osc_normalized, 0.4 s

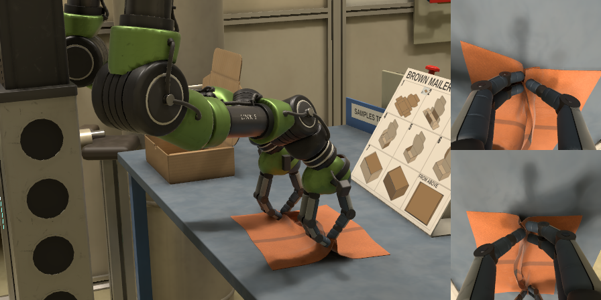R 367 -116 42, 0 0 -100, -100 2 0, 0, tips 0 -9 143, 12 8 144, -12 8 144. L 389 121 13, 0 0 -100, 100 -5 0, 2, tips 0 8 140, 12 -11 143, -12 -10 143. Base. Camera -264 -1239 536, 35 90 -25, 93 -37 -4

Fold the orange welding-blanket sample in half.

[-0.003, -0.001, 0.001, 0.000, 0.000, 0.000, 1.00, 0.000, 0.000, 0.000, 0.000, 0.000, 0.000, 0.000, 0.000, 0.000, -0.001, 0.000, -0.007, 0.000, 0.000, 0.000, 0.78, 0.000, 0.028, 0.020, 0.000, -0.019, 0.012, 0.000, -0.015, 0.010, 0.000, 0.000, 0.000]
